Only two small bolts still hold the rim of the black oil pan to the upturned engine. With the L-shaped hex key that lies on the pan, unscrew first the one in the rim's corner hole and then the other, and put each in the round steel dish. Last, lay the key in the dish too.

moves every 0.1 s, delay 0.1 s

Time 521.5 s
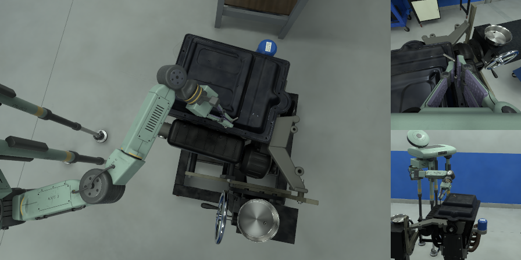C580 R524711297566560455443500418004e432686252

R499501500500504501500
hold
hold
hold
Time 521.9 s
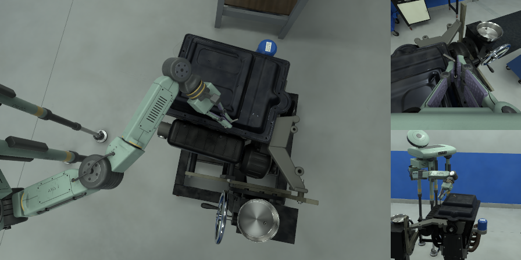C580 R523711297563560451439500421004e431686255

R500503500500500499500
R500505500
R500506500
R500505500
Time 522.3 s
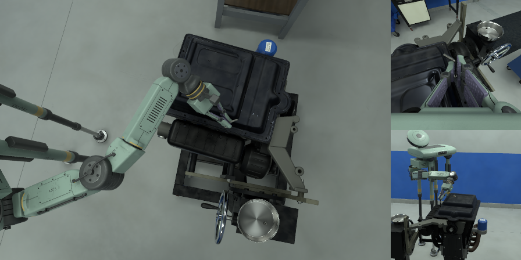C580 R523713297564560451439500421004e431687254

R500503500
R500503500500499501500
R499501500500496500500
R499501499500491500500
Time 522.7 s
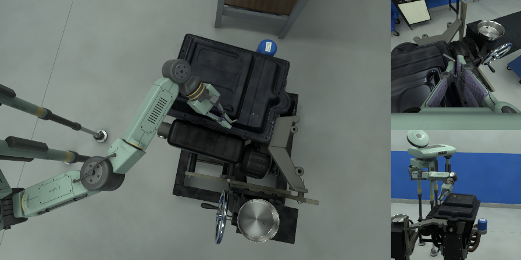C580 R523714297565559452441500420004e432687252

R500501499500484501500
R500501498500478501500
R500501498500473501500
R500501497500470501500
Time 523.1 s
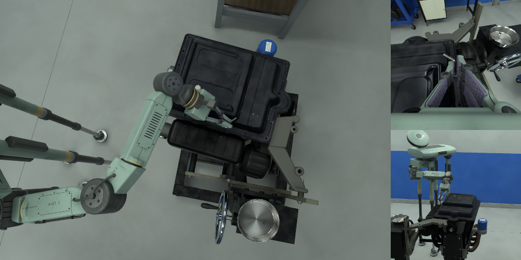C580 R523714296576559474467500406004e434684233

R500501498500469501500
R500501498500469500500
R501501498500469500500
R501501498500469501500
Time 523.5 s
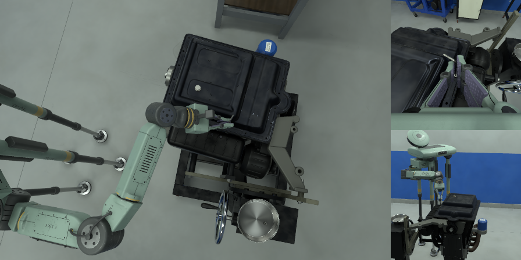C580 R523714295580559510512500401004e433685209

R502501498500469501500
R501501498500469500500
R502501499500470500500
R502500499500470500500
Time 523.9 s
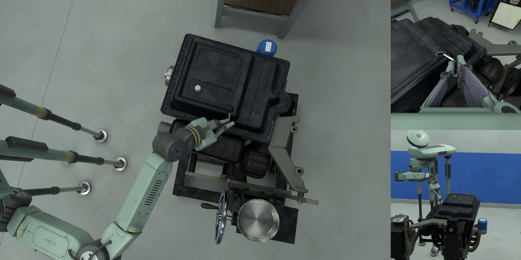C580 R523714294567560544555500416004e430693195

R503500499500470500500
R503500499501470500500
R503500499500470500500
R503500500500470499500
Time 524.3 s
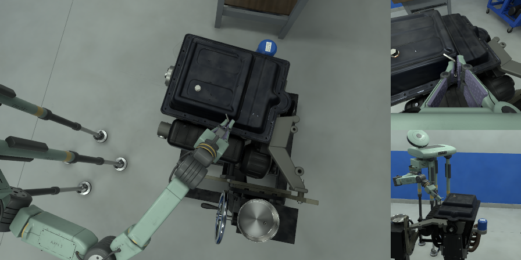C580 R524714293541560568585501448004e432703197

R503500500500471499500
R503500500501474499500
R502501500501479499500
R501500501500484499500
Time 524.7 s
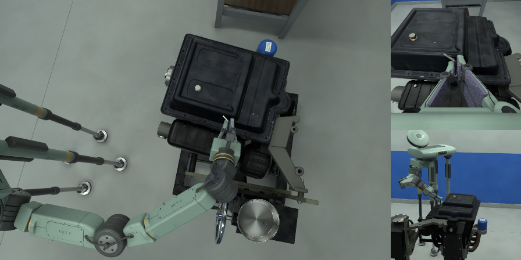C580 R525714293512559580599502484004e437704213

R500496501
R500492502
R500491500500508499500
R500496499500516499500
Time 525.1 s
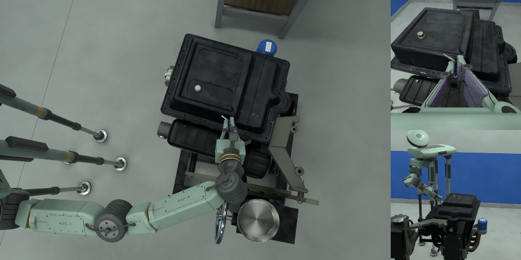C580 R525711294510560580599501487004e437701217

R499499498500524500500
R498499500500531500500
R496499501500533500500
R496500502500533500500
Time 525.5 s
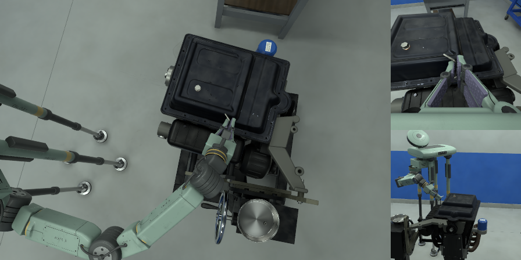C580 R525711294542560569585500448004e432701197

R497501502500534500500
R497501502500534501500e494467503
R497500501500534501500e503488516
R499501502500540501500e509491533
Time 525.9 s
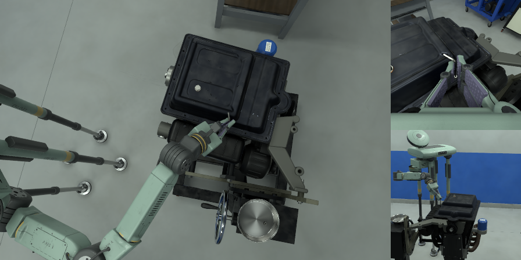C580 R523712294569560541551500414004e430689196

R500500503500546500500
R499498505500551499500
R500498504499553500500
R500499503499549500500
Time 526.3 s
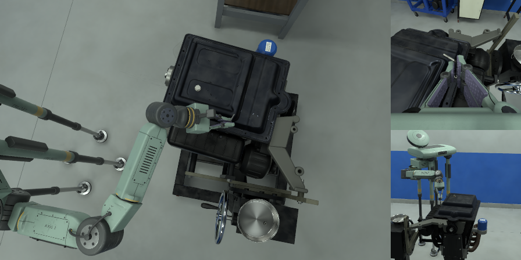C580 R524711296579560486483500401004e434683224

R498499503500541500500
R497500503500531500500
R498502501500519501500
R499503500499509500500
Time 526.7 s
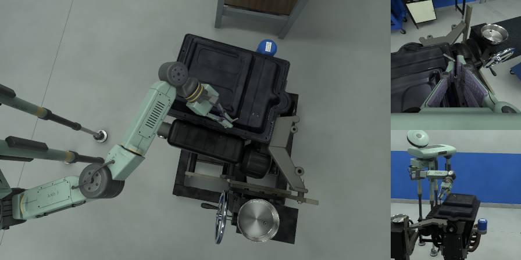C580 R523711297565560453441500419004e431686253

R499502500500503500500
hold
hold
hold
R500502500
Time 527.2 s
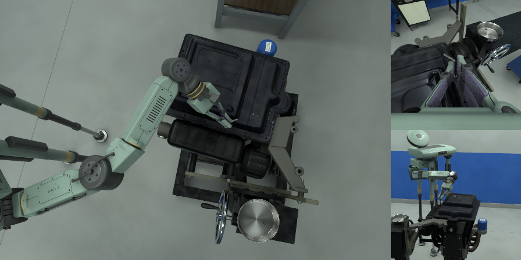C580 R523712297564560451439500421004e431686255

R500504500
R500505500
R500505500
R500504500
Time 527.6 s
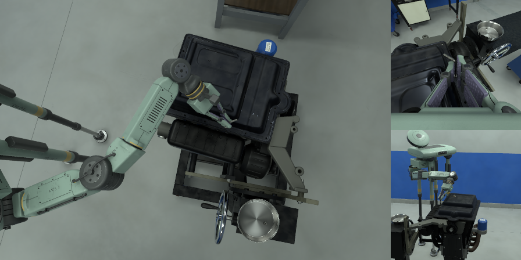C580 R523713297564559451439500421004e431687254

R500505500
hold
hold
R500501500500496501500
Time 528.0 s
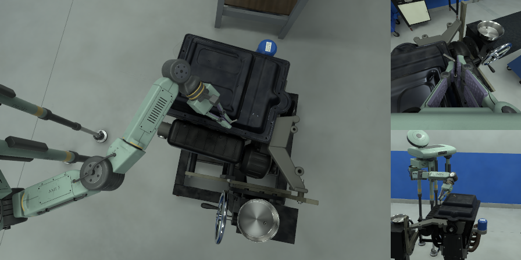C580 R523714297564559451439500421004e432687254

R500501499500490501500
R500501498500483501500
R500501498500478500500
R500501498500473500500
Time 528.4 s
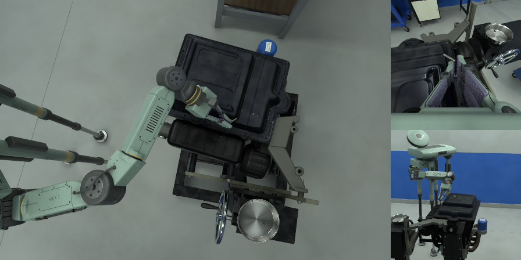C580 R523714296573559466458500409004e434684239

R500501497500471501500
R500500497500469501500
R500500498500469500500
R501501498500470500500
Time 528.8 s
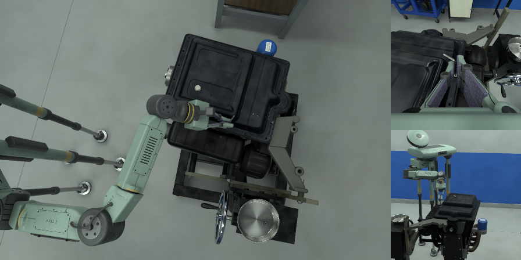C580 R523714295580559500500500400004e433684214

R501501498500469501500
R501501498500469501500
R501501498500469500500
R502501498500469500500
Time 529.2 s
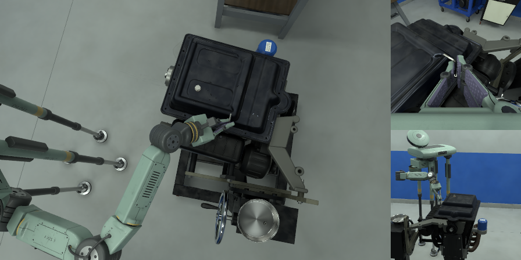C580 R523714294572560536544500410004e430690197

R502500498500469500500
R502500499500469499500
R503500499500470499500
R503500499500469500500
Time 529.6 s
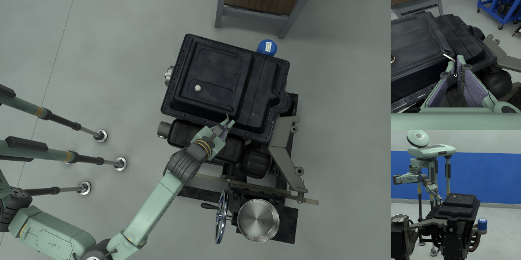C580 R524714294549560563579501439004e431701194

R504500499500469500500
R503500500500472499500
R503500500500475498500
R502500500501479498500
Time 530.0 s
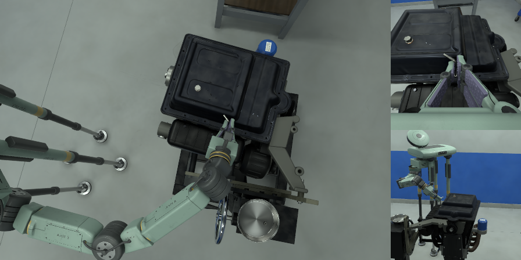C580 R525714293518560578597501477004e436705209

R502500501501484499500
R501496501500492499500
R500492501499499499500
R500491500499508499500
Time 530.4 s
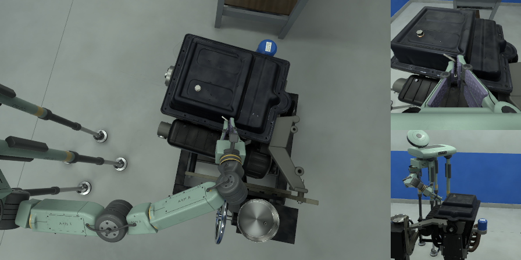C580 R525712294507559580600501491004e438701220

R500495499499515500500
R499499500500523500500
R498499501500529500500
R496499501500533499500
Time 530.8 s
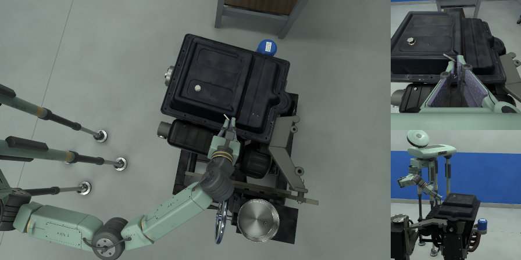C580 R525711294531560573592500460004e434703202

R496499501500534500500
R496501502501534500500
R497501502500534501500e493466502
R497501502500534501500e502486515
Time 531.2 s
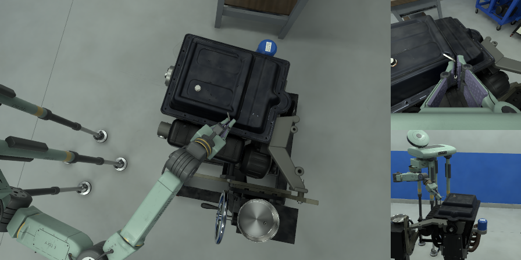C580 R524711294563560549562500422004e429689194

R499500502500539500500e508491531
R500500503500545500500
R499498504500551500500
R500498504500553500500
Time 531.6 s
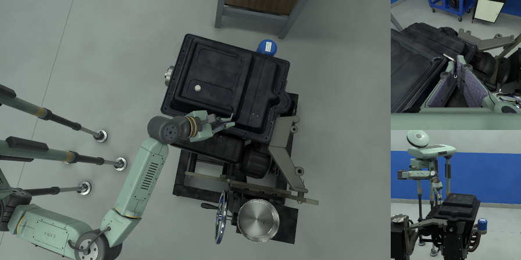C580 R523712295580560504504500400004e433684213

R500498504499551500500
R499499503499542500500
R497500503500531500500
R498502501500519500500
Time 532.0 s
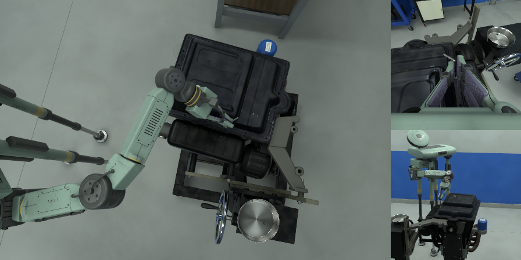C580 R524711297568560457446500416004e432685248

R498503500499510500500
hold
hold
hold
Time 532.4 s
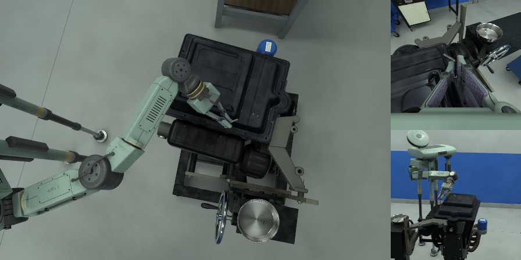C580 R523711297564559450439500421004e431686255

R500502501
R500504501
R500505500
R500505500
R500504500
